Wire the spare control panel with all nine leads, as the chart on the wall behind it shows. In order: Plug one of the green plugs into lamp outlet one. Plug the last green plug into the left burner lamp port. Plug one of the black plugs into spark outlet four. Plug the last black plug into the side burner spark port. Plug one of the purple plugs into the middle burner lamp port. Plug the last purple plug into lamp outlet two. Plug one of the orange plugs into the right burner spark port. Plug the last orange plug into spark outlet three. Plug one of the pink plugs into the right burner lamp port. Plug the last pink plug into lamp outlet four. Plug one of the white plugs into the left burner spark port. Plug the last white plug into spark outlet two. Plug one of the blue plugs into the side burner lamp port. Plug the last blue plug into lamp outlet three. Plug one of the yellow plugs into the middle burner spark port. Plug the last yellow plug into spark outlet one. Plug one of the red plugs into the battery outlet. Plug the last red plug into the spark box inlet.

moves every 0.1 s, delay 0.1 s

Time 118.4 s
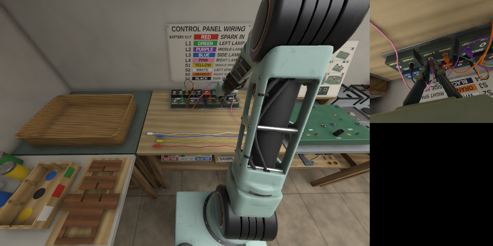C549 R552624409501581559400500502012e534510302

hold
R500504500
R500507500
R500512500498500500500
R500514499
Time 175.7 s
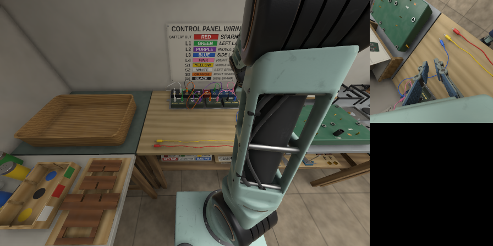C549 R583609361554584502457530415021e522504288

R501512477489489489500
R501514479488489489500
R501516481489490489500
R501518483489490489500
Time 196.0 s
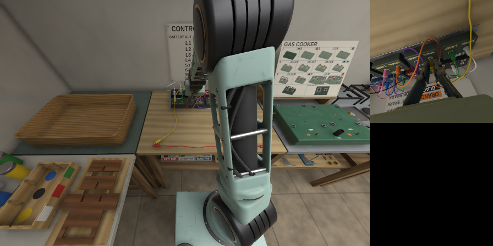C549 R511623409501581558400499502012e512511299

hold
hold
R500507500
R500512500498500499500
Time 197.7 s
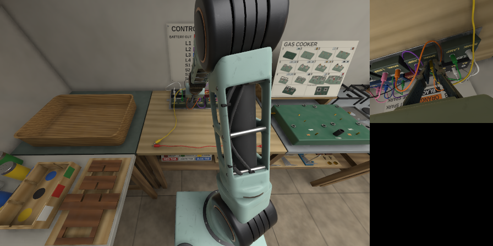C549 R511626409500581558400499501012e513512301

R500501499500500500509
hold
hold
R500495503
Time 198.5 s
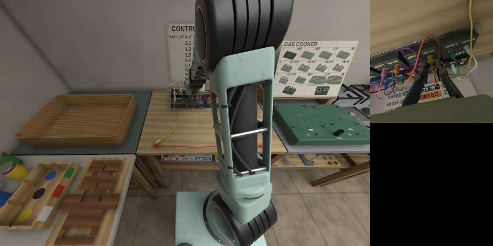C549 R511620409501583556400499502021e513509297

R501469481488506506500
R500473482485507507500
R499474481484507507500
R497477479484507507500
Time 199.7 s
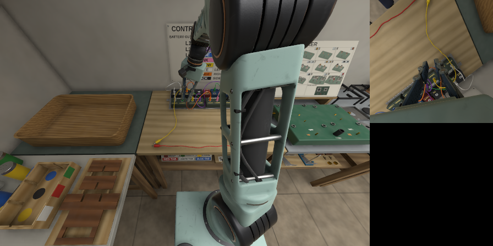C549 R498602379479598500410481540021e516508295

R481510474484507508500
R481510475484507508500
R481510474484507508500
R481511474484507508500e495506510
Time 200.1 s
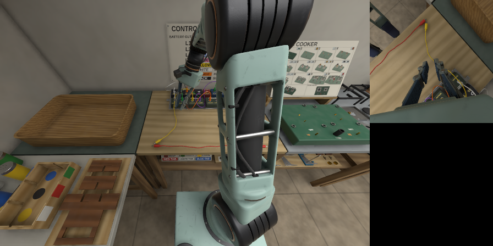C549 R489606368467592480417482553021e515511300

R482511475485507507500
R481512475485507507500
R482514476485507508500
R484518478484507508500
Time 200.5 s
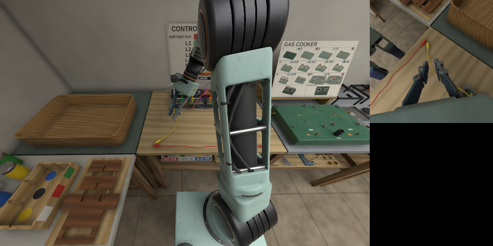C549 R481611357454581465426487566021e514513305

R486521482484507507500
R488525485485507507500
R492527489486507507500
R495526492488506507500
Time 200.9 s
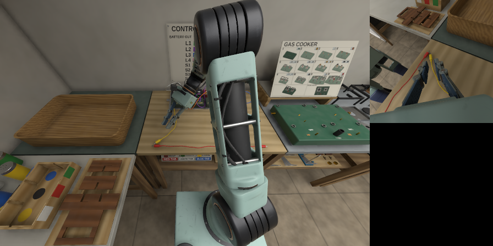C549 R475621350441566453434495575021e513521315

R498521497492504504500
R500514499496502502500
R499507500
hold
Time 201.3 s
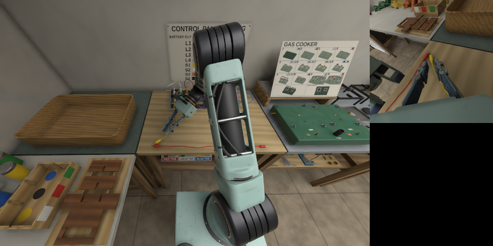C549 R474629348435557450439500579021e514526321

hold
hold
R494502495
R487505489
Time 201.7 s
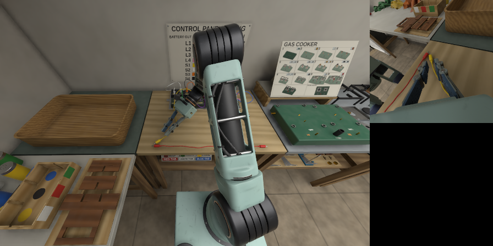C549 R473629347435557450439500579021e513526321

R480507485500499499500
R479509484
R485512489500499500500
R494512495
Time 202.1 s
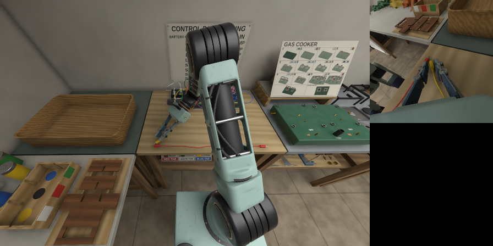C549 R465633342436558449438500578021e510526320

R498511499
R500508500
hold
hold
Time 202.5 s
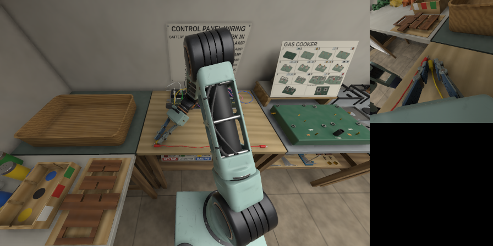C549 R465636341436557448437500578021e509528322

R500502501500500499490
R500502501501500499490
R501502500501500500490e496501499
R501502500500500500487e496501500
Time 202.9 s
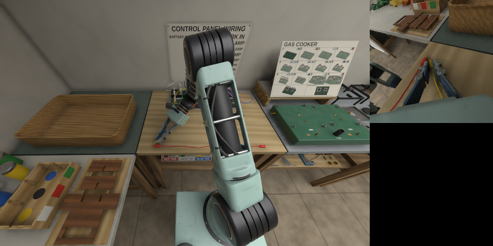C549 R464636341436557449437499578012e509528322

hold
hold
R501496500502499499500
R501485501504498498500
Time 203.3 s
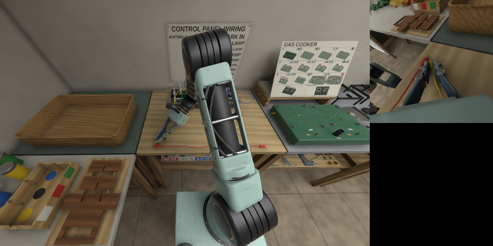C549 R465636341436558449437499578012e509527321

R501472507507497496500
R503466516511495494500
R504468526514493493500
R505473534515492493500
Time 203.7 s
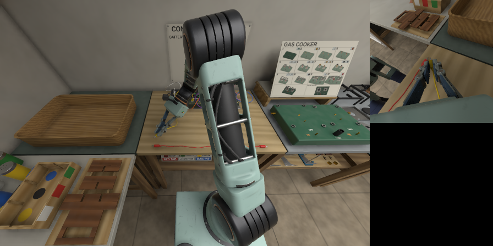C549 R466623348445570455431493572012e509519311

R506477539516492493500
R506479540516493493500
R506479540516493493500
R506480540516493493500
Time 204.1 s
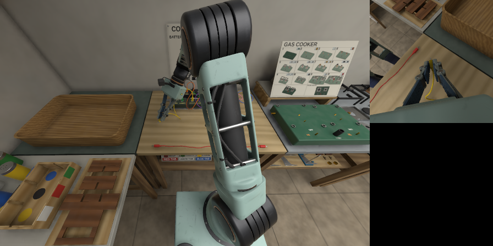C549 R469613365459585467422486561012e508517308

R507480541516493493500
R506480539516493493500
R506480540516493492500
R506482541516493492500
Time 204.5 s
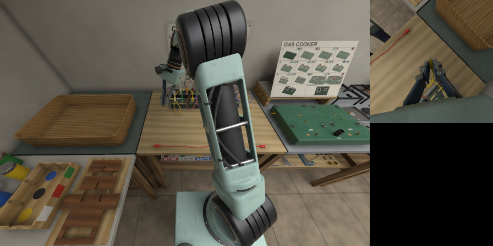C549 R472604383472595485414482548012e506518309

R506484543516493493500e491506504
R507487544516493493500e490508505
R506490544516493493500
R506492545517493493500
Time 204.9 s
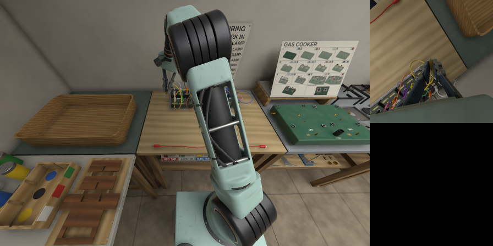C549 R475599401483599504408483534012e503522312

R507494546517493493500
R507498545516493493500
R507502546517493492500
R507509544517493492500
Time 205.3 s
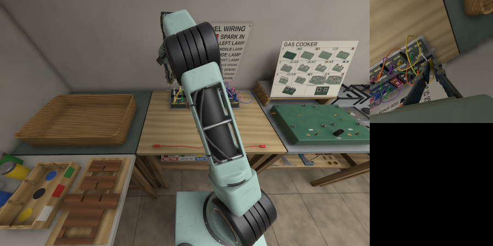C549 R479597421493596526403487520012e500527316

R505519537517492493500
R504531526517492493500
R503538514516493493500
R501540505515494493500
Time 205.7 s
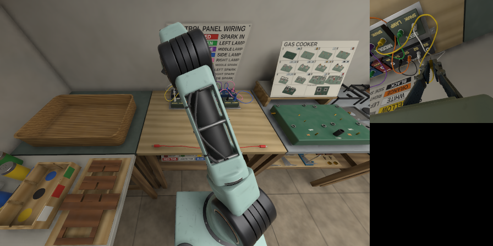C549 R481609434499588548400496506012e496528315

R500533500511496495500
R500524498506497498500
R500515498502499499500
R501507499
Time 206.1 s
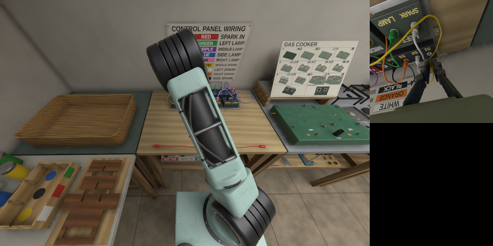C549 R480620434501582558400500501012e493528313

R500503499
hold
hold
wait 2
R501504500501500500500
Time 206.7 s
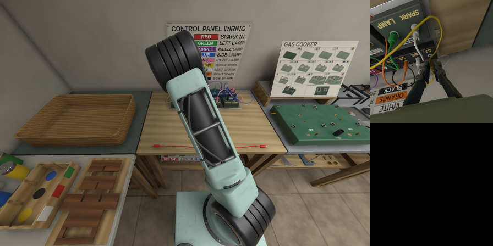C549 R481620434501582557400500502012e493528313

R501507499
R500507499
R499506500
R500506500
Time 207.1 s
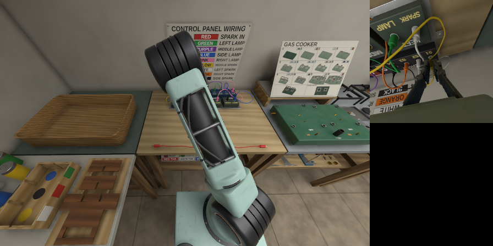C549 R481623433501581558400500502012e492529314

R500506500
hold
hold
hold
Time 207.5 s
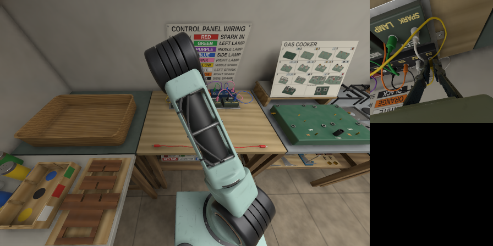C549 R481624434501581559400500502012e492529314

R500508500
R500512500
R500515499498500500500
R500517499497500500500
hold
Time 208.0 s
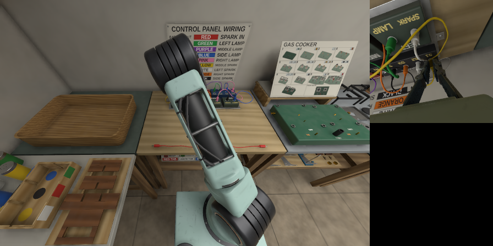C549 R480625434501581559400500502012e492530316

R500512499
R500505499498500500500
R500499499499500500500
R500498499
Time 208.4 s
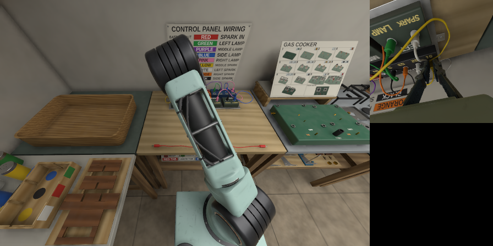C549 R481626434501581559400500502012e492530315

hold
R500500500
R500501500
R500502499
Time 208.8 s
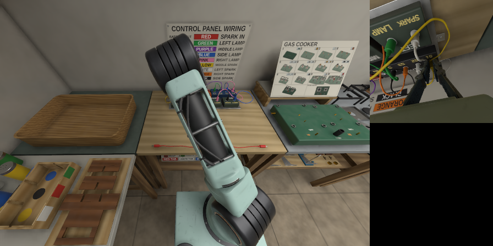C549 R481626434501581558400500502012e492530315

hold
hold
R500502500500500500510
R500502500500500500509
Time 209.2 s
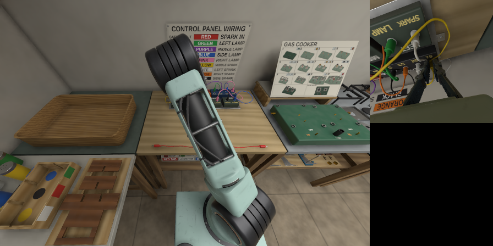C549 R481626434501581559400500502012e492530315

hold
R500501500
R500496502
R500487506
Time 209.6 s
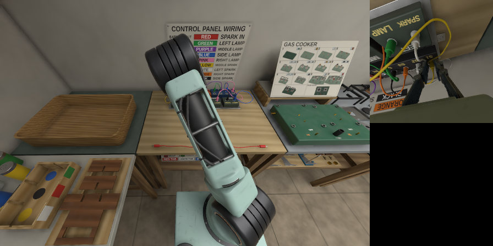C549 R481627434501581559400500502021e492530315

R500476503498501501500
R500467491496503503500
R500463481494506506500
R500466478492509509500
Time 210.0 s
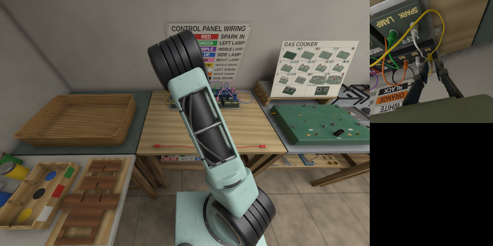C549 R481615432500583555400497505021e495525311

R500470478490511511500
R500472477488511511500
R500478472488510511500e509489490
R500487468489511511500
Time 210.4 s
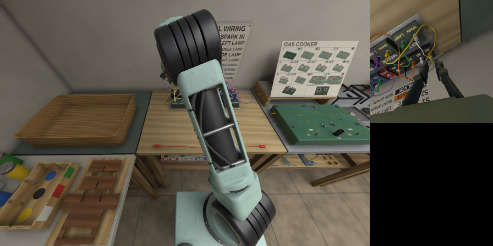C549 R480602422494590543404483522021e500519306

R499494464489511511500
R499499463488511511500
R499503462488511512500
R499504462489511511500
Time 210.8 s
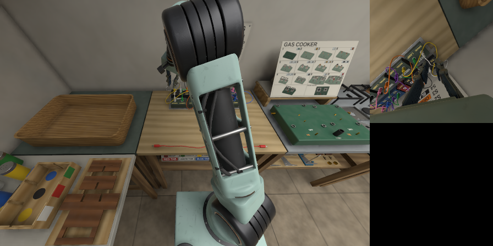C549 R480600406484594530413472541021e505513300

R500505462489511511500
R499506463488510511500
R500507464488510511500
R500507463488511511500
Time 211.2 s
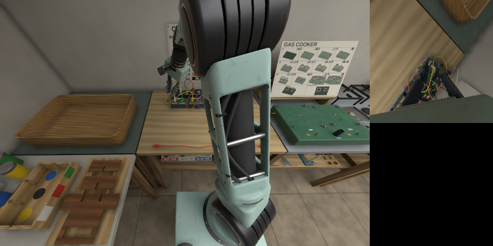C549 R479602390472594519426466559021e511508293

R499507463489511511500
R499508464489510511500
R499509464488510511500
R500508464488510511500
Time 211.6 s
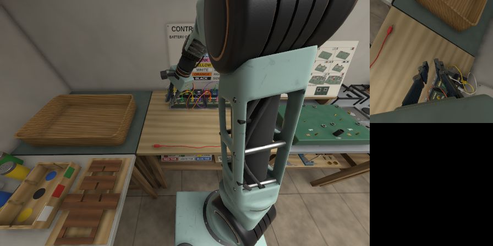C549 R479605374458590510444466575021e516505287

R499508463488510511500
R500508464489510511500
R499508464489511511500
R500508464489511511500
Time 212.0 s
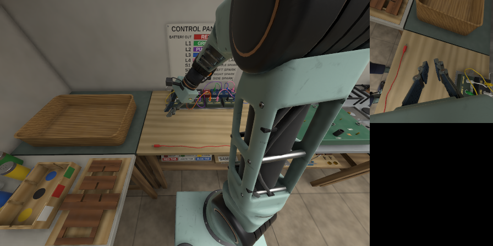C549 R478609358444583503462471588021e522502281

R499509463489510511500
R499510465489510511500
R499513466488510511500
R500518470489510511500
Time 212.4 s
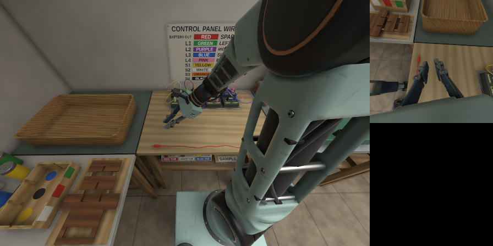C549 R477613342431573501482481597021e525501278

R500524474489510511500
R500528481489510510500e486511535
R500529489491508508500e484515541
R499525495494505505500
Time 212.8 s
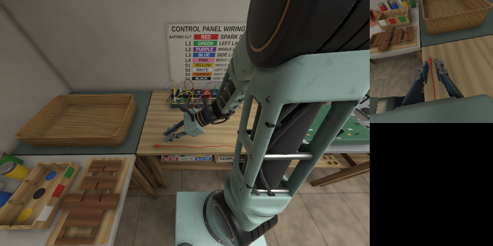C549 R477624332421561502500496600021e521506291

R500516498496503503500
R500508499
hold
R500500500
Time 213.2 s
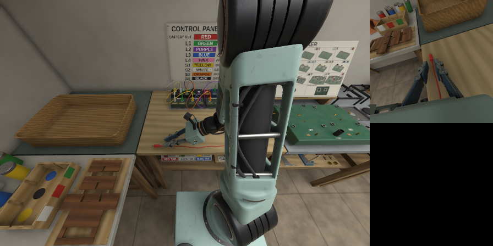C549 R477630331418557503504500600021e519509298

hold
hold
R492501500
R483504500500499500500
R476507500
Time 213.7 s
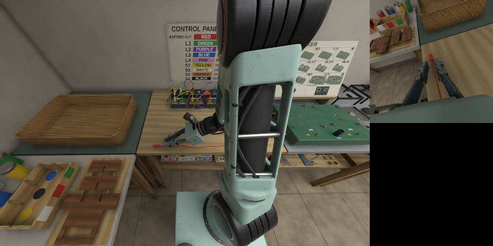C549 R475630331418557503503500600021e517509298

R474508500501499500500
R481511500
R491513500
R498510501
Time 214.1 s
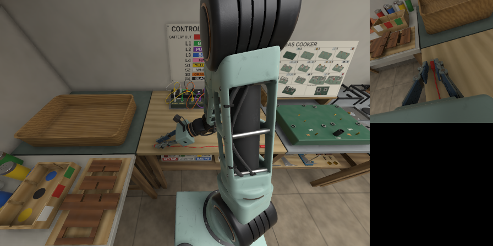C549 R466634332418558502502500600021e513512302

R500506500
R500504500
hold
hold
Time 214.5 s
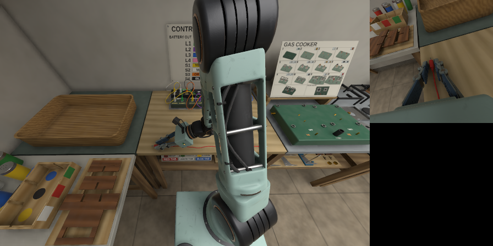C549 R465636332418557502502500600021e512513304

R500502500500500499479
hold
hold
hold
hold
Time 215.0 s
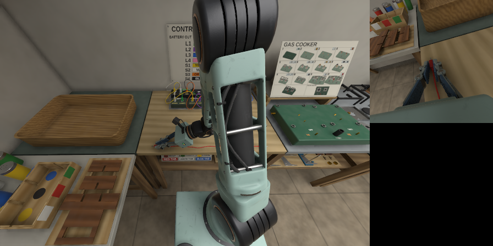C549 R465637331418557501502500600012e512513304

hold
R501495502501499499500
R502484503502498497500
R505473506505495495500
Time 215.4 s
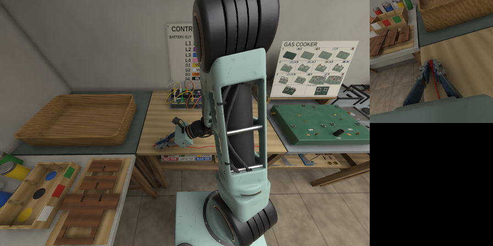C549 R466635332419558501501499600012e514511299

R511468514508492492500
R517471524509490490500
R521478531510490490500
R524483535511490490500
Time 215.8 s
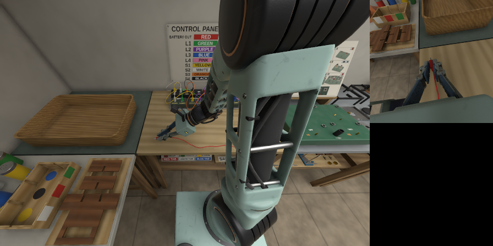C549 R471622340427568499487488598012e520504287

R524485535511490490500
R525484536511490489500
R524485535510490489500
R525485535510489489500
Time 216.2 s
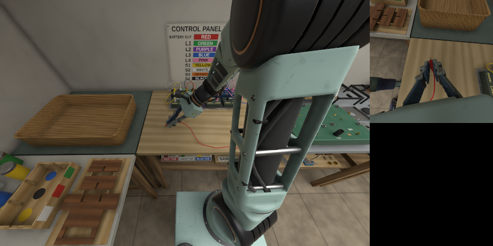C549 R482615355439579500469476592012e520504287

R524485535511490490500
R524485535511490490500e494503507
R524485535511490489500
R523485535511490489500
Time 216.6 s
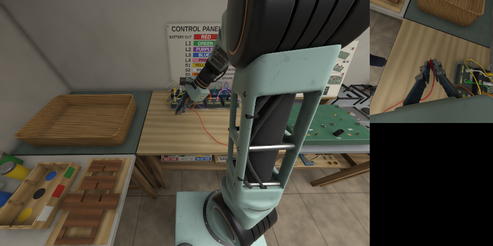C549 R494609370452587504451469581012e518506291

R524484535511490490500
R525485536511490490500
R525487536511490489500
R525488536511490489500
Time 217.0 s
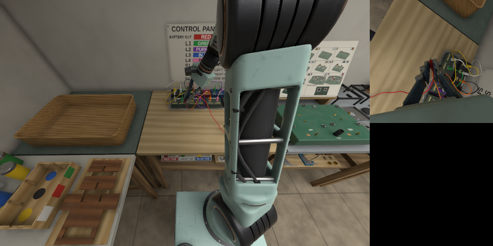C549 R504602385465593512434467567012e517508296

R525489536511490489500
R526491538511490489500
R525493538511490490500
R526495538511490489500
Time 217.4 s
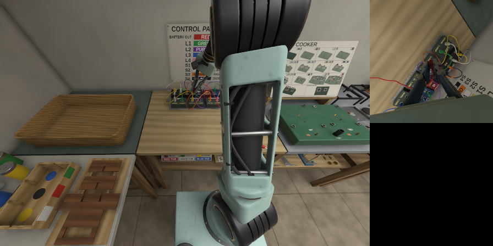C549 R516598401478595522419470550012e517512303

R525497537511490489500
R526498538511489489500
R526499538512490490500
R526503538512490490500e501511515
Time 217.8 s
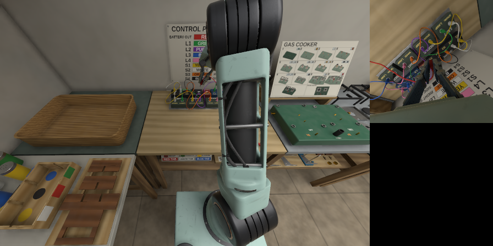C549 R527596418488594533408477532012e519516310

R524509536512490489500
R519520530511490489500
R514532520511490489500
R508539511511490490500
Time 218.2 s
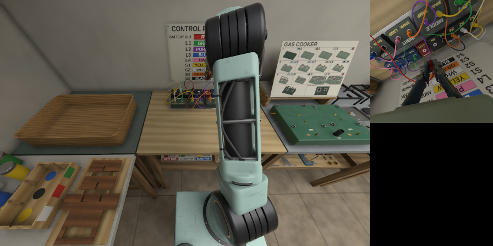C549 R537603432497588547402489514012e519520316

R502538503510491491500
R500532499507494493500
R499523498504497496500
R500514499
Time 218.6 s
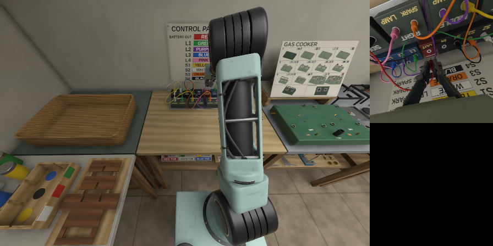C549 R538617434501582557400500502012e521521317

R500506500
hold
R499501499
hold
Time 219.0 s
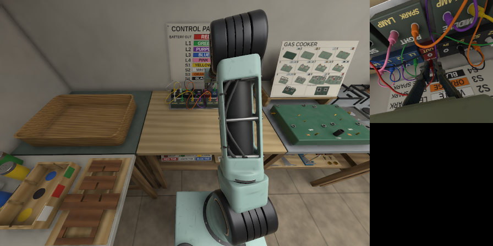C549 R538620434501582558400500502012e521521317

hold
hold
R501503500
R501507500
